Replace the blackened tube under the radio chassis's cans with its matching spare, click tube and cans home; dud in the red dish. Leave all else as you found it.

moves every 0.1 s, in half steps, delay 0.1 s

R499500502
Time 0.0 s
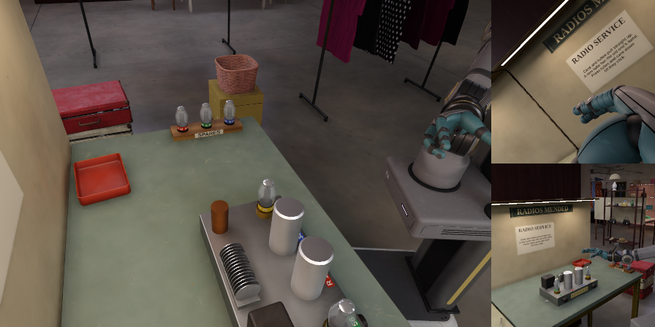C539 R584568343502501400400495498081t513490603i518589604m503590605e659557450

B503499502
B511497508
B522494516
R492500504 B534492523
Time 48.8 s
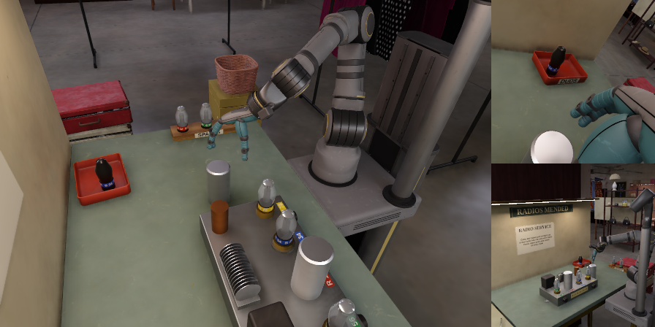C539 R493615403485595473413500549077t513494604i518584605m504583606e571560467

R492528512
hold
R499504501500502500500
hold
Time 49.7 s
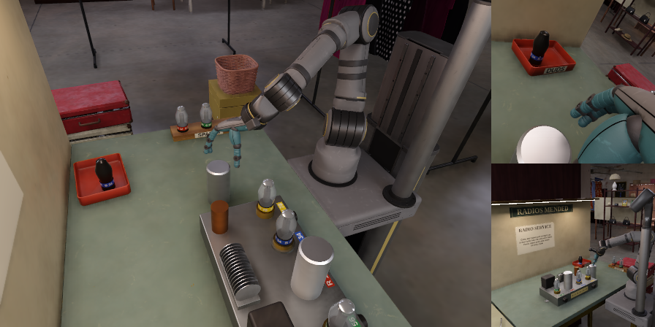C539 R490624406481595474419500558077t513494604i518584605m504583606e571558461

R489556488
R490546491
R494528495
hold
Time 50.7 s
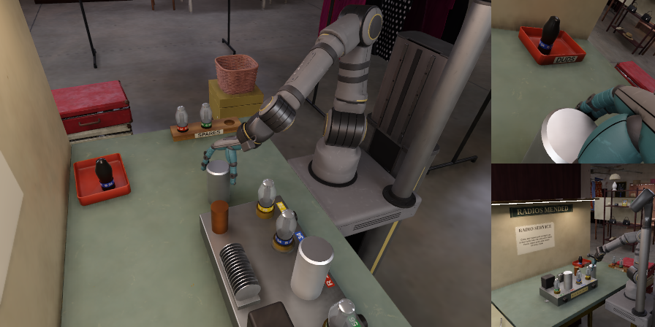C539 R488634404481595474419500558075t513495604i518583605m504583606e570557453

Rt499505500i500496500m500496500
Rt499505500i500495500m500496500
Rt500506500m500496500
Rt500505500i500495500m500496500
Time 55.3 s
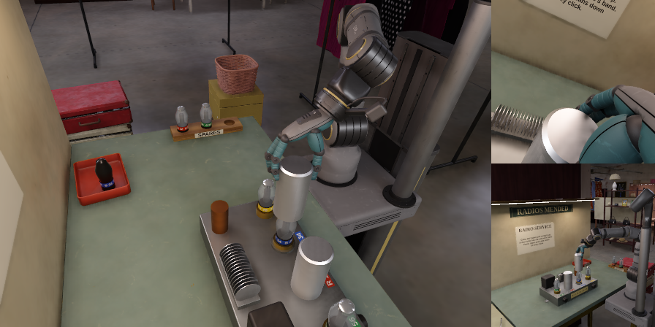C539 R525597357501595468400500500051t512509605i518572605m503572605e568556452

R499610501
R499604501
R497582503
R499562501
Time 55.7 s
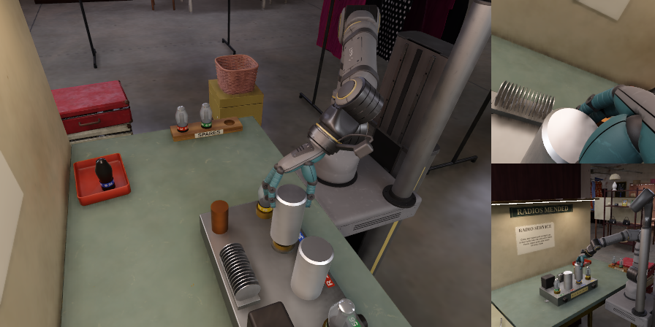C539 R525612357501595467400501500051t513509605i518572605m503572605e569556451

R499544501
R499536501
R499532501
R497534503
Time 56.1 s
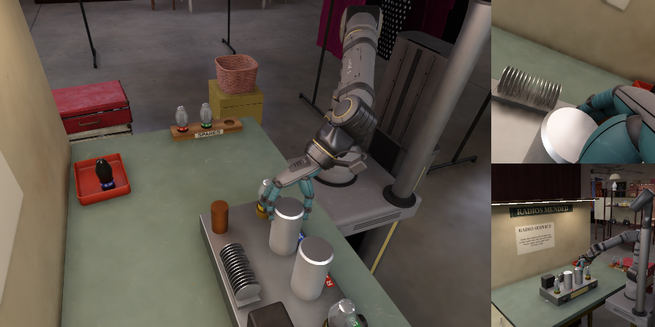C539 R525619357501594467400500499051t513508605i518572605m503572605e569556449

R499532501
hold
hold
hold
R499522499
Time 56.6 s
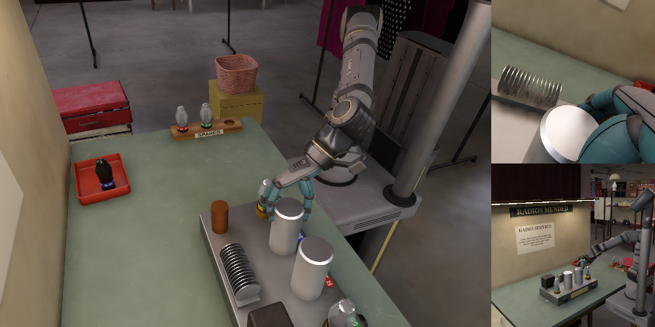C539 R525620358500594466400500499051t515508605i519572605m504571605e569556450

R499516499
R499510499
R499504499
R499500499
R499496499
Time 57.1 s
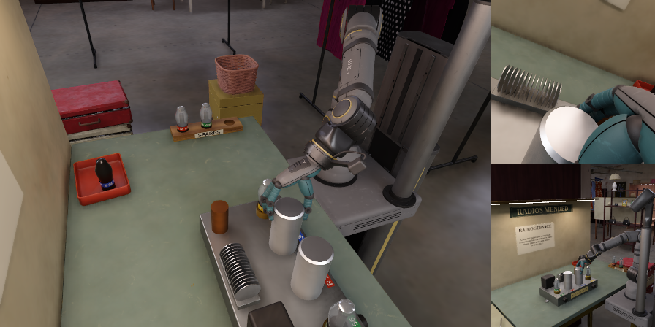C539 R525619358501594467400500499051t514508605i518572605m503571605e569556450

R499496501
R499496501
hold
hold
R499498501t501522497i500486499m500492499
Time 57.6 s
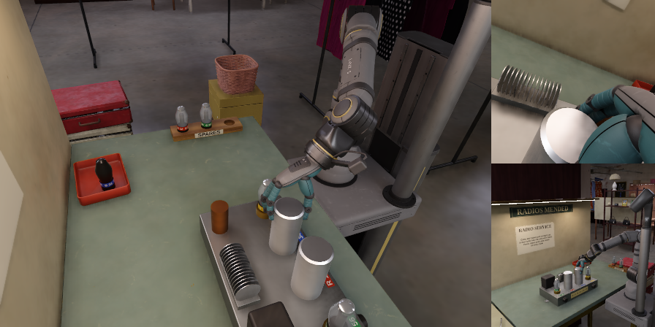C539 R525619357501595467400501499051t513508605i518572605m503572605e569556449

R499500501t501500500i500499500m500499500
Rt500499500i500501500m500501500
Rt500499500i500502500m500502500
Rt500499500i500502500m500502500
R499496501t500498500i500502500m500503500
R499484501t500491499i500508500m500508500e492502506
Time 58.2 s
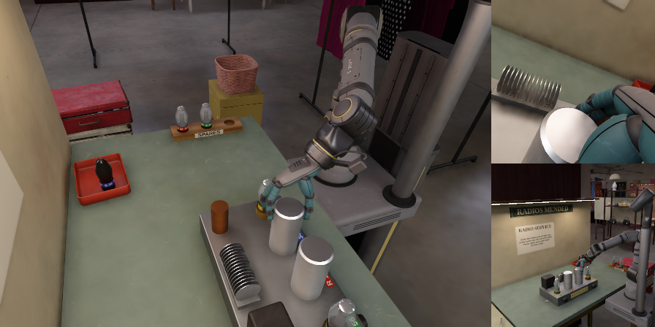C539 R525619357501595467400501500057t513505605i518575605m503575605e570556449

R499466501t500488499i500512500m501513500
R499442501t500486499m501513500
R499422504t500490499i500507499
R506412514
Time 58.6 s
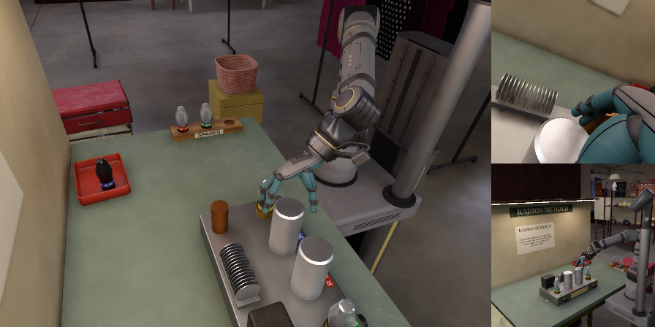C539 R525611358501594467400501500081t513491603i518587605m503588606e568556452

R513414525
R516432530
R513452530
R508474521
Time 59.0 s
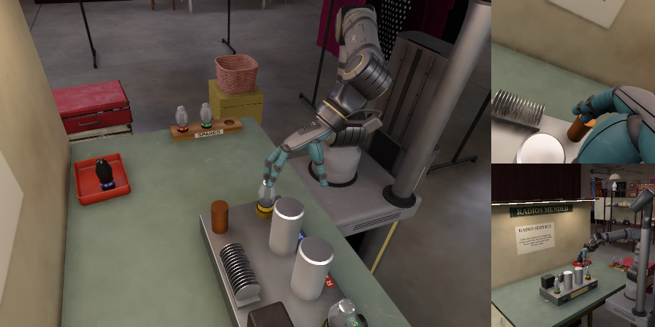C539 R527600361501594467400501500081t513489603i518589604m504589606e568557456

hold
hold
hold
hold
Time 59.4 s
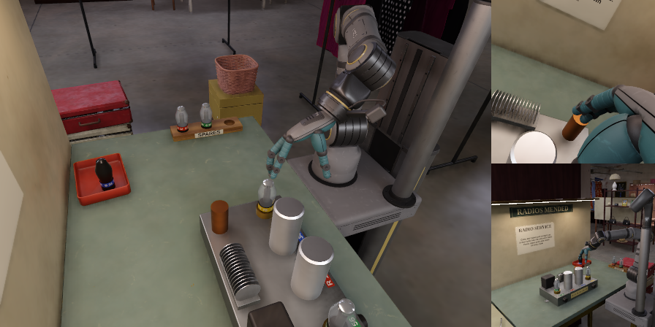C539 R528598363501595467400501500081t513489603i518589604m504589606e568558458

hold
hold
hold
hold
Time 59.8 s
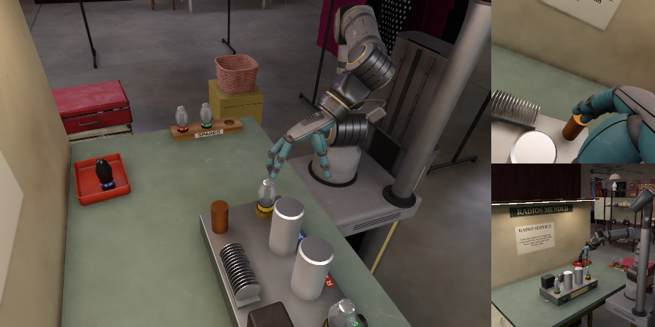C539 R528598363501595467400501500081t513489603i518589604m504589606e568558458

hold
hold
hold
hold
